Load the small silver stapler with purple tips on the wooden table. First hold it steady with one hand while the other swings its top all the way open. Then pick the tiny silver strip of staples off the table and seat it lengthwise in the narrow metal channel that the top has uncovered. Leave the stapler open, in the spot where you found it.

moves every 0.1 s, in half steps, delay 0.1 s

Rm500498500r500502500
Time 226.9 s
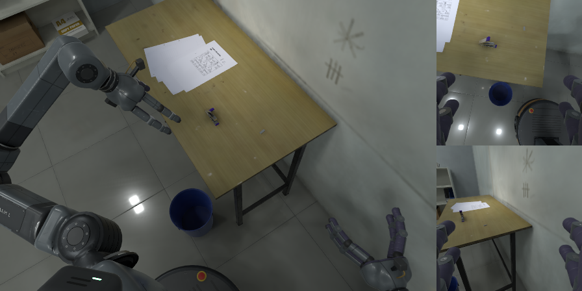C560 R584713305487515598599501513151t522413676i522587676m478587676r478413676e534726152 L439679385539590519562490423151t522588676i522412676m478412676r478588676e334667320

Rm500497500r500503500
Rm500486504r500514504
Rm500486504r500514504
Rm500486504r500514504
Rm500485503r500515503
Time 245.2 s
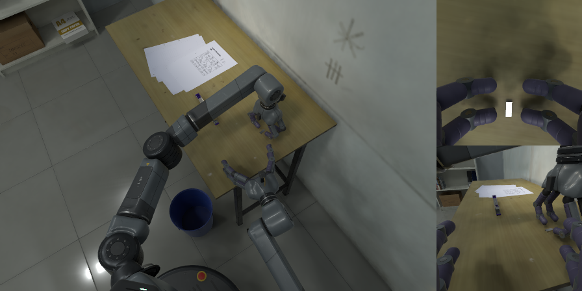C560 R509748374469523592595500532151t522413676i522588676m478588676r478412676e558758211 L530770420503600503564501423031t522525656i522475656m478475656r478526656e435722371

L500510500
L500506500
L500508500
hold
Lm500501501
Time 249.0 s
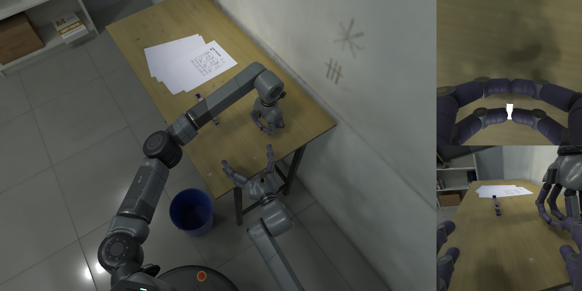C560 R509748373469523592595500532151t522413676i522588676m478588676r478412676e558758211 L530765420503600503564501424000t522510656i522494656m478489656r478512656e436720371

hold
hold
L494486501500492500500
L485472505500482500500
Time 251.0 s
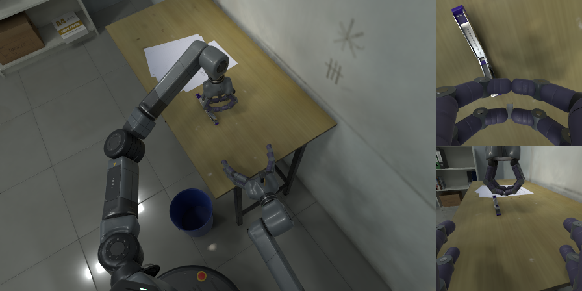C560 R508748373469523592595500532151t522413676i522588676m478588676r478412676e558758211 L479752440499600504597500525000t522510655i522494656m478489656r478513656e401717373

L449538519500464500500
L458542516500466500500
L472536511500474500500
L481528506500482500500
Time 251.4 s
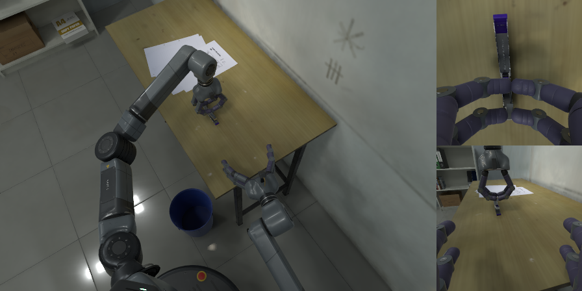C560 R508748374469523592595500532151t522413676i522588676m478588676r478412676e558758211 L470761443498600503587500549000t522510655i522494656m478489656r478513656e394718371

L492514501
L498504500500498500500
hold
hold
L500502500
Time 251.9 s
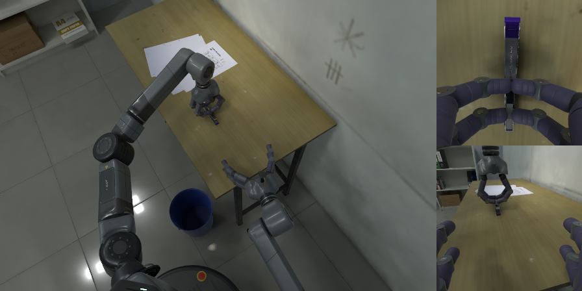C560 R509748373469523592595500532151t522413676i522588676m478588676r478412676e558758211 L469763444498600503585500552000t522510655i522494656m478489656r478513656e393719371

L502504500498500500500
L502506500
L500506500
L500506500
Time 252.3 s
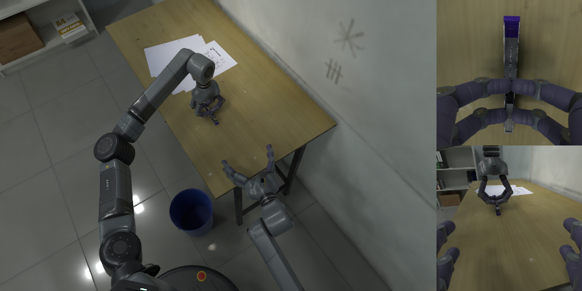C560 R509748374469523592595500532151t522413676i522588676m478588676r478412676e558758211 L469764444498600502585500552000t522510655i522494656m478489656r478513656e394719371

L500504500
L500504500
L500504500
hold
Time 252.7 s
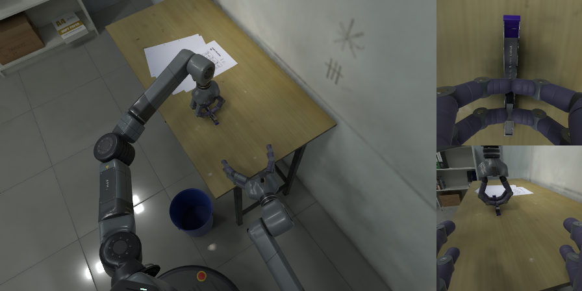C560 R509748374469523592595500532151t522413676i522588676m478588676r478412676e558758211 L469765444498600502585500552000t522510655i522494656m478489656r478513656e394719371

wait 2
Lt500501500i500499499m500501499r500499499
Lt500508501i500491500m500494499r500505499
Lt500515502i500481501m500486500r500512500
Lt500516501i500480501m500483501r500515501
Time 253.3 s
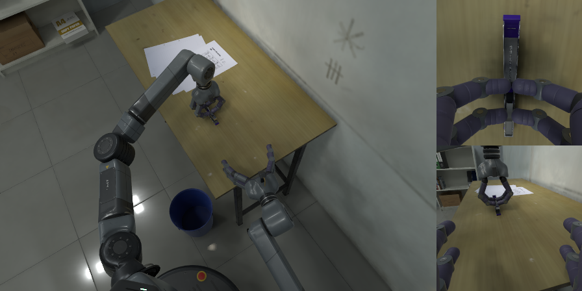C560 R509748373469523592595500532151t522413676i522588676m478588676r478412676e558758211 L469765444498600502585500552011t522517657i522487656m478485655r478516655e394719371

Lt500510500r500511501
Lt500504499m500494500r500506500
hold
hold
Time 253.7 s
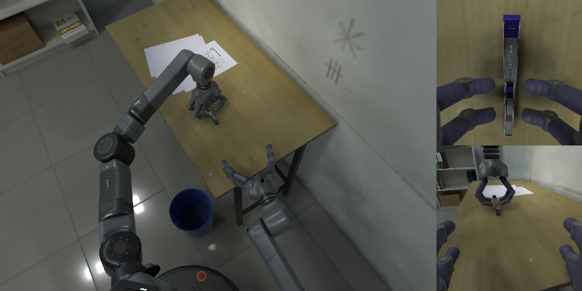C560 R509748373469523592595500532151t522413676i522588676m478588676r478412676e558758211 L469765444498600502585500552035t522527656i522473656m478473656r478527656e394719371

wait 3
L500498498
L500488498
L500472500
L500454500
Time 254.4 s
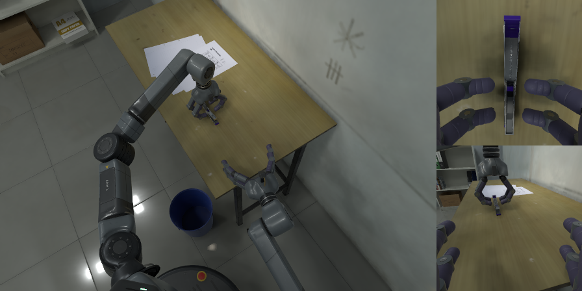C560 R509748374469523592595500532151t522413676i522588676m478588676r478412676e558758211 L469764444498600502585500552036t522527656i522472656m478473656r478528656e394719371

L501436496
L498434486508500499500
L491444471519500494500
L485456460525500491500
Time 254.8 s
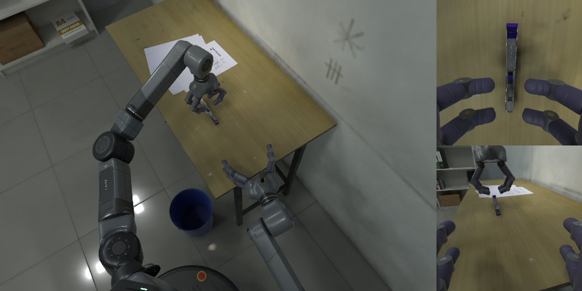C560 R509748374469523592595500532151t522413676i522588676m478588676r478412676e558758211 L468750441500600509585495552036t522527656i522472656m478473656r478528656e390716370

L484464456525500491500
L489474463519500494500
L493482473513500496500
L495490485508500497500
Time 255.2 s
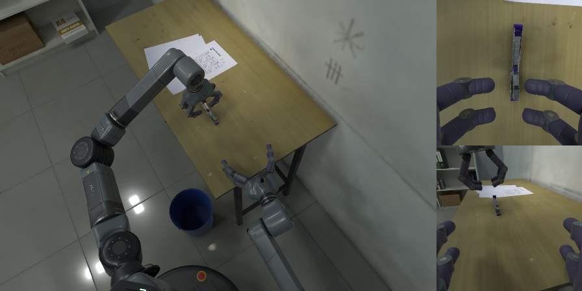C560 R508748373469523592595500532151t522413676i522588676m478588676r478412676e558758212 L466744434505597524585483550036t522527656i522472656m478473656r478528656e378713366

hold
hold
hold
hold
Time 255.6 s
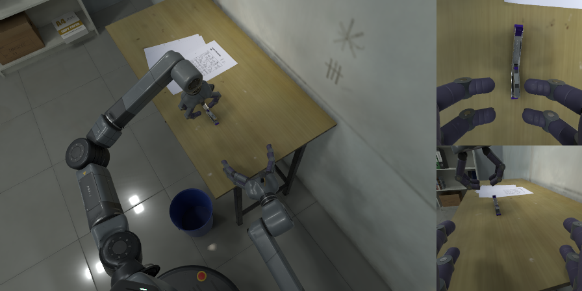C560 R509748373469523592595500532151t522413676i522588676m478588676r478412676e558758211 L465743433506596526585481550036t522527656i522472656m478473656r478528656e375713364

hold
hold
hold
hold
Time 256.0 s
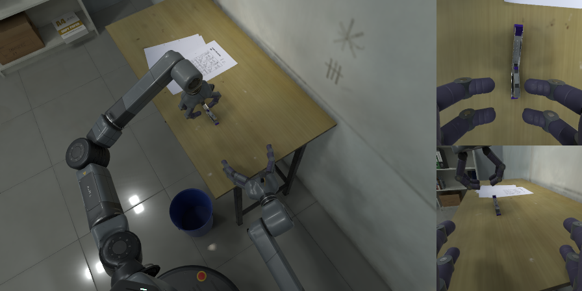C560 R509748373469523592595500532151t522413676i522588676m478588676r478412676e558758211 L465743433506596526585481550036t522527656i522472656m478473656r478528656e375713364

hold
hold
hold
hold
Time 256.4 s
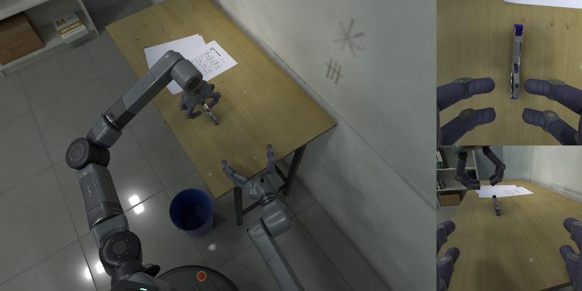C560 R509748373469523592595500532151t522413676i522588676m478588676r478412676e558758211 L465743433506596526585481550036t522527656i522472656m478473656r478528656e375713364

done
